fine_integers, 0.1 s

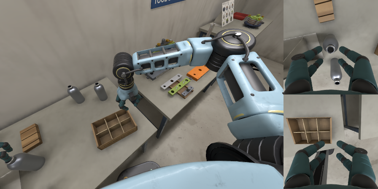R 410 -42 244, 1 0 -100, 22 -98 0, 29, tips 19 -22 131, 19 22 131, -19 23 131, -19 -22 131. L 335 499 201, 0 0 -100, 22 -98 0, 41, tips 19 28 131, 19 -28 131, -19 -28 131, -19 28 131. Base. Camera 125 -19 675, 59 -18 -79, -28 -96 0
41035,-4225,24381,-31196,-3498,-125,2850,1851,-2237,13119,1857,2233,13089,-1857,2281,13074,-1857,-2216,13118,33478,49860,20103,31209,3430,54,4054,1858,2836,13085,1857,-2839,13105,-1857,-2840,13115,-1857,2832,13130,0,0,0

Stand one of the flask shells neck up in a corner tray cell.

41024,-4216,24388,-31194,-3499,-125,2884,1850,-2319,13106,1857,2229,13082,-1857,2273,13079,-1857,-2240,13121,33399,49700,18311,31208,3426,53,3077,1857,2336,13085,1857,-2339,13105,-1857,-2340,13115,-1857,2332,13130,1,-8,0
